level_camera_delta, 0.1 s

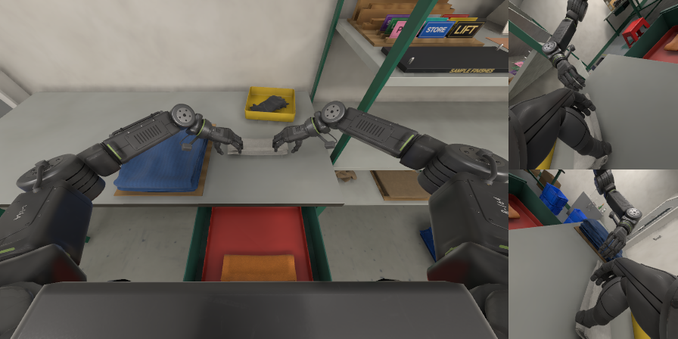R 114 476 428, -19 98 9, -98 -19 -2, 54, tips 12 6 104, 17 73 105, 4 73 105, -10 74 102, -23 75 92. L -88 477 420, 19 98 9, -98 19 2, 57, tips 13 -5 105, 17 -74 105, 3 -74 105, -10 -74 103, -23 -76 91. Base. Head 0 54. Camera 684, 0 82 58, 100 0 0

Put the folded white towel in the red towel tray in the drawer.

R501509547501500500501t500500500i500500500m500500500r500500500l500500500 L500509547501500500501t500501500i500500500m500500500r500500500l500500500 B500500500
